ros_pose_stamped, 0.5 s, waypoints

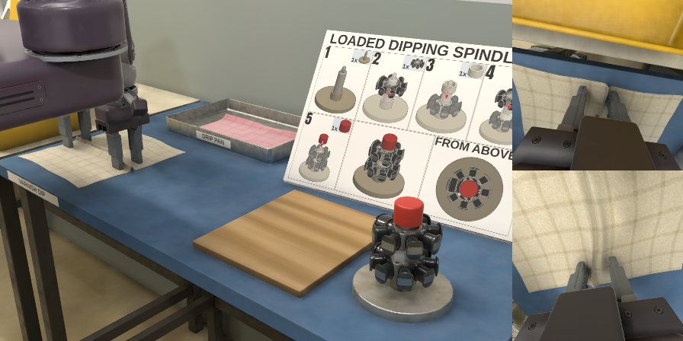R 295 86 13, 0 0 -100, 100 -2 0, 35. L 295 279 13, 0 1 -100, 100 -1 0, 35. Base. Camera -351 -910 466, 66 64 -38, 69 -72 -2
right_pose: {position: {x: 0.2945, y: 0.0857, z: 0.0134}, orientation: {x: 0.714, y: 0.700, z: 0.000, w: 0.001}}
right_gripper: {position: 0.0353}
left_pose: {position: {x: 0.2950, y: 0.2790, z: 0.0134}, orientation: {x: -0.709, y: -0.705, z: -0.003, w: 0.002}}
left_gripper: {position: 0.0353}
base: {forward: 0.0000, left: 0.0000, turn_left: 0.000}

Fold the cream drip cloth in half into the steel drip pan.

right_pose: {position: {x: 0.2943, y: 0.0803, z: 0.0097}, orientation: {x: 0.714, y: 0.700, z: -0.002, w: 0.000}}
right_gripper: {position: 0.0084}
left_pose: {position: {x: 0.2947, y: 0.2751, z: 0.0106}, orientation: {x: -0.710, y: -0.704, z: 0.000, w: -0.001}}
left_gripper: {position: 0.0131}
base: {forward: 0.0000, left: -0.0001, turn_left: 0.000}
